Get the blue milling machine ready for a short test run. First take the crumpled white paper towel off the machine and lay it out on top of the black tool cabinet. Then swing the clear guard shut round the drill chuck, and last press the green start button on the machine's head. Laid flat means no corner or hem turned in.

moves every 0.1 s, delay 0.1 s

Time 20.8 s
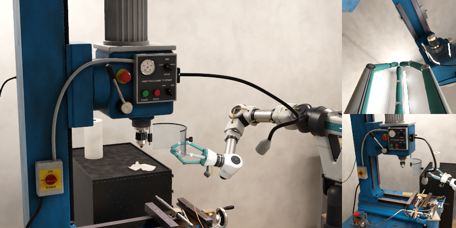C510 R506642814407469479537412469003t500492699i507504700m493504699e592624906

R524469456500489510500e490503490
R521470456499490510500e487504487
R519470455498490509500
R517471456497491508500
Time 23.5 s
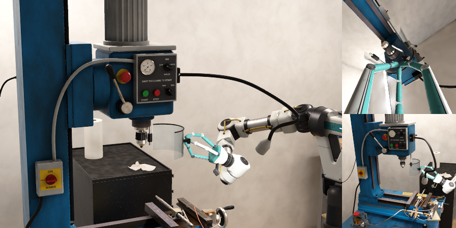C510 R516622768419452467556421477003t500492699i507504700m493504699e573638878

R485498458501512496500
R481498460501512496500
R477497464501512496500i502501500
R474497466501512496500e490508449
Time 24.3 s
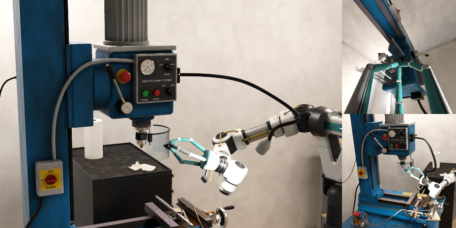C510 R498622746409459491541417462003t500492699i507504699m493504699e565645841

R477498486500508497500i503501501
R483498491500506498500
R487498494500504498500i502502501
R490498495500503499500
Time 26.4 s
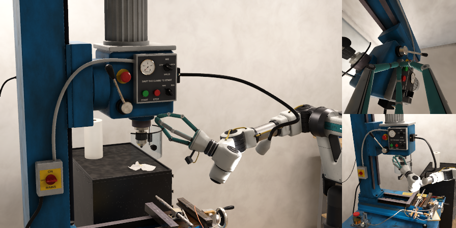C510 R487586720414455522529419449003t500492699i507504700m493504699e571626789

R493456493501509503500
R495466495501507502500
R498479497
hold
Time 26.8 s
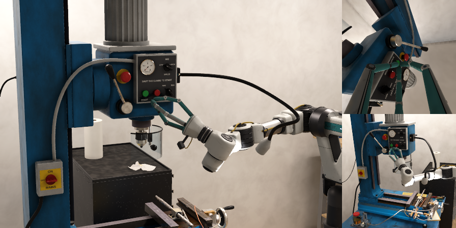C510 R485572718418452531526421445003t500492699i507504700m493504699e577619778

hold
hold
hold
hold
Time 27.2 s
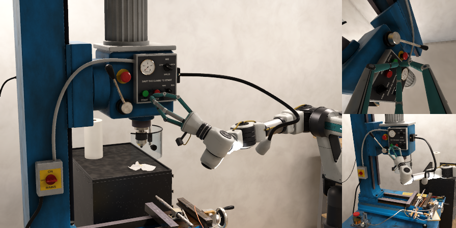C510 R484570718418452531526421445003t500492699i507504700m493504699e577618778

hold
R497496502
R491493504
R487491507500500501500
R487491507
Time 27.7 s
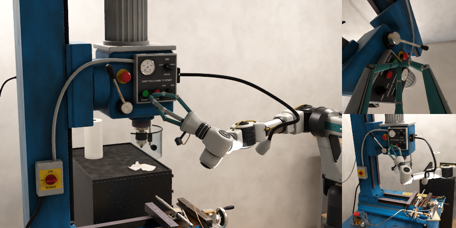C510 R482569718418452531526421445003t500492699i507504700m493504699e577617778

R490493508
R493495509
R496497509
R497498510
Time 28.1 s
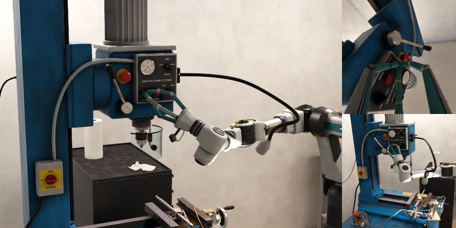C510 R478567721418451531526421445003t500493699i507504700m493504699e576617779

R498499509t500497501
hold
R500498506t500495502
Rt500494502
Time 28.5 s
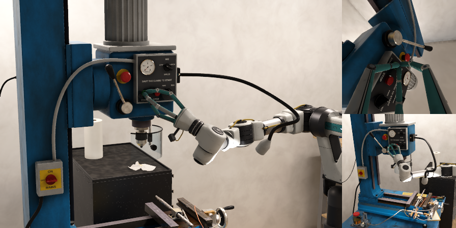C510 R478568722418451530527421445002t500495698i507505700m493504699e575617781

Rt500493502
Rt500492502
R502498501t500492503
R506499493t500491503
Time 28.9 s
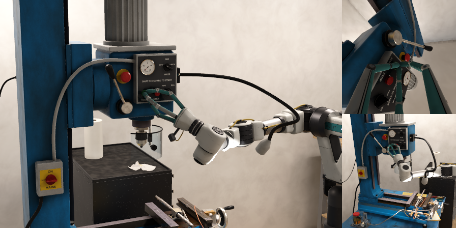C510 R478567721418451531527421445002t500494698i507505700m493504699e575617781

R513506484499497500500t500485503i505502500m495503501
R520518479500492500500t500478502i510505500m490506501
R525531480500486500500t500475500i514508500m486508500e487519522
R527539484500481500500t500487499i515509500m485508500
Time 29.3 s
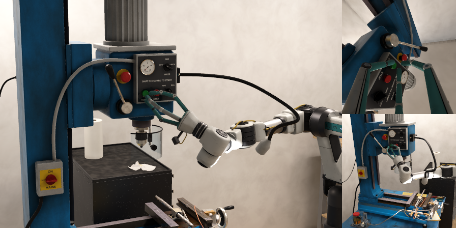C510 R482572715416451525530421447032t500471701i517509700m483510700e575620781

R527542488500479500500t500492499i515509500m485508500
R526542490500480500500t500498499m490506500
R523536491500483501500
R518527492500487501500
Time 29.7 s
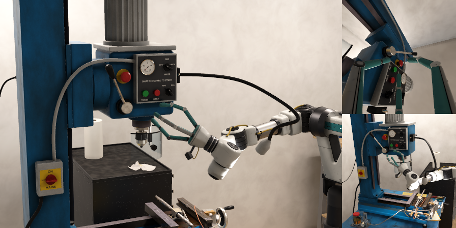C510 R490586711413452505541421455059t500464700i531518700m469518700e569629795

R512517494500491501500
hold
R504502498
hold
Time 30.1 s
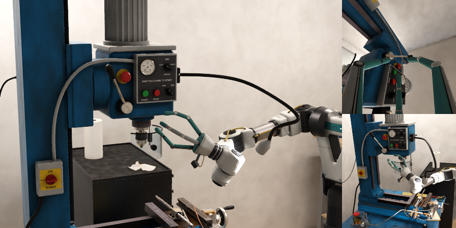C510 R492591709413451498545421459060t500464699i532518700m469518700e568632799

hold
hold
hold
hold
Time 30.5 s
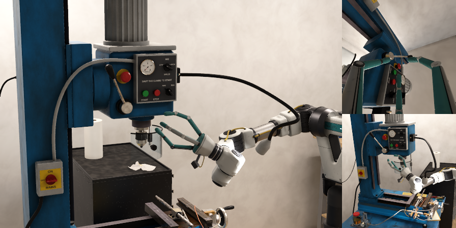C510 R492591708413451498545421459060t500464699i532518700m469518700e568632798

hold
hold
hold
hold
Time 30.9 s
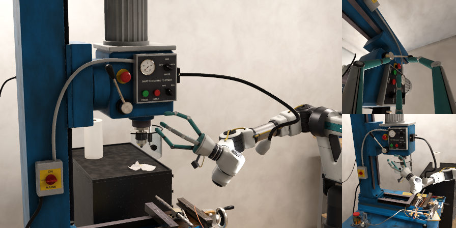C510 R492591708413451498545421459060t500464699i532518700m469518700e568632798

done
